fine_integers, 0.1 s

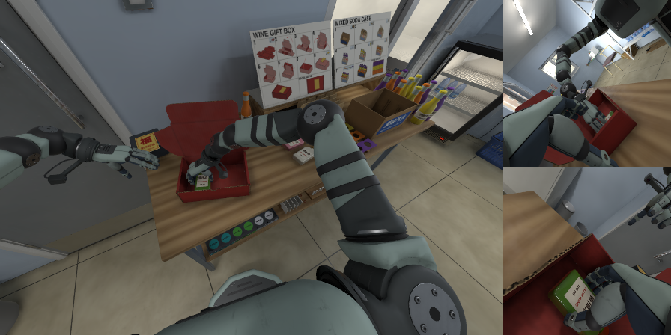R 521 61 826, 1 0 -100, 15 99 0, 52, tips 12 6 105, 17 70 105, 3 70 105, -11 70 102. L 516 216 955, -5 -34 -94, 16 92 -35, 81, tips 13 11 103, 18 -89 104, 3 -90 105, -10 -90 102. Base. Camera 127 -20 1366, 59 -17 -79, -28 -96 0
52119,6117,82617,2402,31247,69,5151,1227,582,10468,1742,6997,10523,326,6990,10509,-1054,6981,10162,51584,21576,95543,-2614,-30631,5497,8060,1264,1085,10312,1776,-8903,10426,301,-8965,10526,-1043,-9005,10194,0,0,0

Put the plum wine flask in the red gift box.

52068,6017,82346,2423,31273,23,3637,1475,4402,9520,1705,4909,10171,392,5797,10309,-972,6432,10164,51618,21593,95504,-2607,-30626,5490,8060,1265,1115,10312,1767,-8871,10454,308,-8987,10523,-1031,-9033,10176,-4,8,0
